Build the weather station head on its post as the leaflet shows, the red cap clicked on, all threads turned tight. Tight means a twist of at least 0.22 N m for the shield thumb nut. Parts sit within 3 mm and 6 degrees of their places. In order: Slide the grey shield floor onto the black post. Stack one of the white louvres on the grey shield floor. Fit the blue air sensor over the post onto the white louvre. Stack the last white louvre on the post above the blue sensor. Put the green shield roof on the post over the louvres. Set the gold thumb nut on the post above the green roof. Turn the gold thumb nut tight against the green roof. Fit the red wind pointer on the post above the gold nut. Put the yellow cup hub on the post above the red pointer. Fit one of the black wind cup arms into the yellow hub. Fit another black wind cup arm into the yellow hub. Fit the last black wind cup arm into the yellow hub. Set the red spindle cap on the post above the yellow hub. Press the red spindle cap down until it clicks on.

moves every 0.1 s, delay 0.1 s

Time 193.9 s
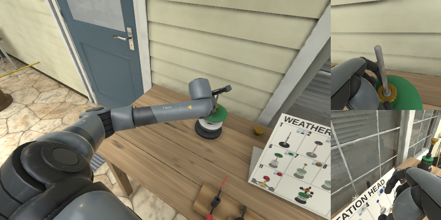C544 R646579293500582558599509488024t517518608i526574609m506544575r487540567e617576185 L556622381546588491492494401016t517476607i526433609m506456569r487460561e448591329 E536544

L502501503500541500500
L502501503499540500500m500500497r500499498
L503501503499540500500
L503500503500540500500
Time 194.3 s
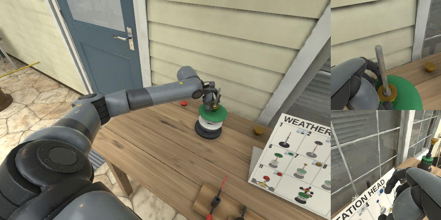C544 R646579293500582558599509488024t517518608i526574609m506544575r487540567e617576185 L557622381535588468442493418016t517476608i526433609m506456567r487460559e445581334 E536544

L504500502500539499500m500499498r500499499
L504500501500537500500
L504500501500533500500
L503500500500527500500
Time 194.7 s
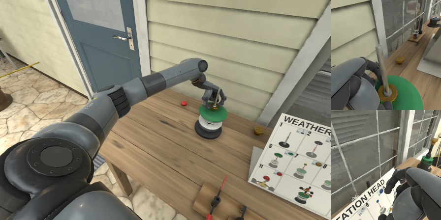C544 R646579293500582558599509488024t517518608i526574609m506544575r487540567e617576185 L557622381510588454405494469016t517477608i526433609m506455564r487458557e461576337 E536544

L503500499500520500500
L502500499500515501500
L501500499499508501500
hold
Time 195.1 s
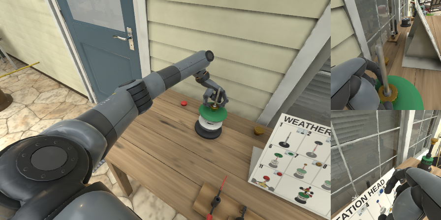C544 R646579293500582558599509488024t517518608i526574609m506544575r487540567e617576185 L557623381498588453400495495016t517477608i526433609m506455564r487458557e478571337 E536544

L501500499500501501500
hold
Lt501494498i500507497r500499499
Lt500498499i500503499r500499500
L500500499499499501500t500501500i500499500r500501500
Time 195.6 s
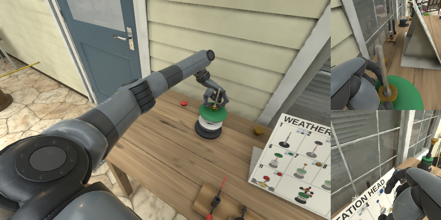C544 R646579293500582558599509488024t517518608i526574609m506544575r487540567e617576185 L557623381497588453400495496017t518477608i526433609m506455564r486457557e480571337 E536544

L500500499499498501500t500502500i500499500r500501501
L500500499500498501500t500502500i500498500
L500500499500494500500t500503500i500498500
L499500500500488500500t500505500i500493500m500500502r500500501
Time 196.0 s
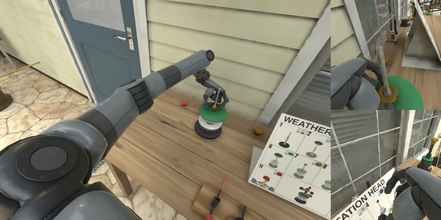C544 R646579293500582558599509488024t517518608i526574609m506544575r487540567e616576185 L557622381498588453400494493020t517479608i526431609m506455564r487458557e478571337 E536544

L497500500500481501500t501507500i501493500m500501505r500501505
L497500500500475501500m500502507r500502506e455509501
L496500499500469500500t500501499m500501507r500501506
L496499498500463500500m500500506r500500505
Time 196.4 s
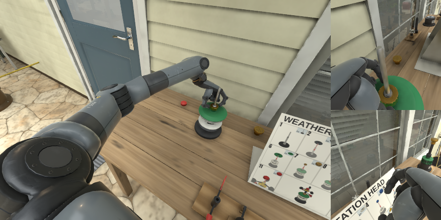C544 R646579293499582558599509488024t517518608i526574609m506544575r487540567e616576185 L557622382512588455408494462029t518486608i527424610m506457569r487460562e463575338 E536544

L497498496500460500500m500499504e459512490
L499497495500459499500t500499500r500500502e474527484
L500496496500458499500e487532482
L499496496500456499500m500500501
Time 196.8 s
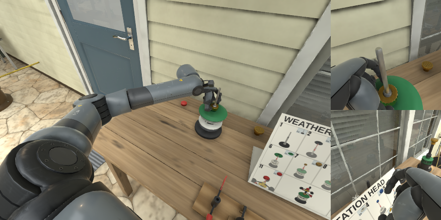C544 R646579293500582558599509488024t517518608i526574609m506544575r487540567e617576185 L556621381535588470445494417028t517484608i527423610m506456574r487460566e446581334 E536544

L499495497500456499500
L500495497500455500500
L500496497500455501500
L501496496500455501500e539513496
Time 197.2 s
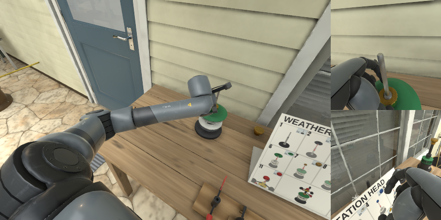C544 R646579293500582558599509488024t517518608i526574609m506544575r487540567e617576185 L556619381548588498507494400028t517484608i527423610m506456575r487460566e449592328 E536544

L501496496500457500500
L502496497500459501500
L502497497499464501500
L502498497499471501500
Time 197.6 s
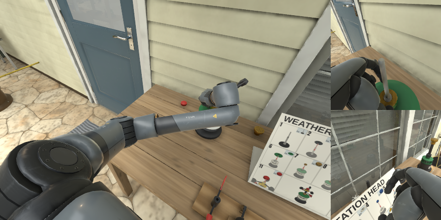C544 R646579293500582558599509488024t517518608i526574609m506544575r487540567e617576185 L556617380541588525563493423028t517484608i527423610m506456575r487460566e466597326 E536544

L501499497499478501500
L501499498500484501500
L500500499500491501500e512495500
hold
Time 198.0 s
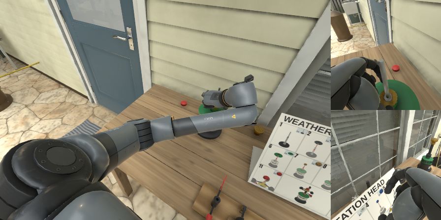C544 R646579293500582558599509488024t517518608i526574609m506544575r487540567e616576185 L556617380531588536583493445028t517484608i527423610m506456575r487460566e479597323 E536544

hold
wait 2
Lt500501503i500497504m500500503
Lt500508511i501489512m500497520
Lt499518515i502478514m500476541
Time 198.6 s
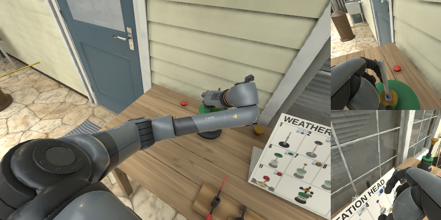C544 R646579293500582558599509488024t517518608i526574609m506544575r487540567e616576185 L556617380530588536584493446028t517484608i527423610m506456575r487460566e480596324 E536544

Lt500525511i502476509m500453544
Lt500521504i501486503m500441529
L500500500m500457512
Lt500505499i500497499m500474501
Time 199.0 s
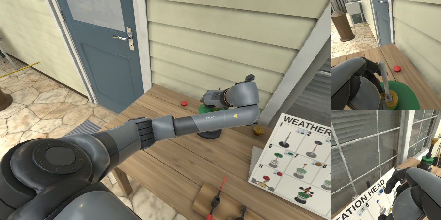C544 R646579293500582558599509488024t517518608i526574609m506544575r487540567e617576186 L556616380530588536584493446084t517508623i529396624m506419623r487460566e480596324 E536544

Lm500491499
Lt500498501i500504501m500502500
Lt500492502i499512501m500510500
Lt500488501i498516501m500512500
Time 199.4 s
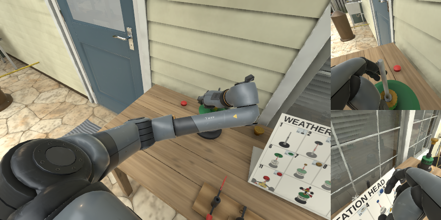C544 R646579293500582558599509488024t517518608i526574609m506544575r487540567e616576185 L556617380530588536584493446096t517512622i529395624m506394624r487460566e480596323 E536544

Lt500487501i499512500m500512500
Li499511500m500512500
Li500505500m500512500
Lt500496498i500505500m500506500
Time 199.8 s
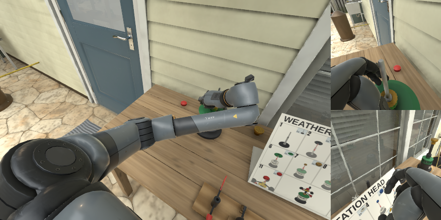C544 R646579293500582558599509488024t517518608i526574609m506544575r487540567e616576185 L556617380530588536584493446071t517498625i527412625m506409625r487460566e480596323 E536544

Lt500492499i500504500m500505500
Lt500499500i500502500m500501500
Lt500494500i500505499m500506499r500500499
Lt500497500i500501500m500502500r500500501
